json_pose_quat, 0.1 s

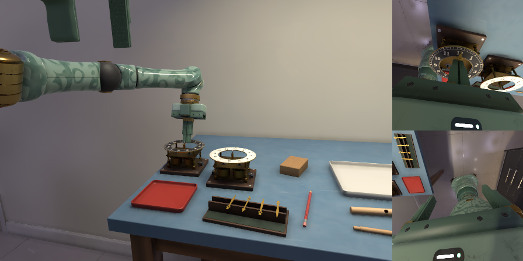R 410 42 382, 0 0 -100, 0 -100 0, 110. L 395 642 93, -7 -34 -94, 98 -21 0, 1. Camera 539 -232 352, -12 96 -25, 99 12 -4
{"right": {"position": [0.410, 0.042, 0.382], "rotation": [0.000, 1.000, 0.000, 0.000], "gripper": 0.110}, "left": {"position": [0.395, 0.642, 0.093], "rotation": [0.112, 0.765, 0.620, -0.135], "gripper": 0.001}}

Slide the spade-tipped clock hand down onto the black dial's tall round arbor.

{"left": {"position": [0.395, 0.642, 0.092], "rotation": [0.111, 0.765, 0.620, -0.134], "gripper": 0.014}}
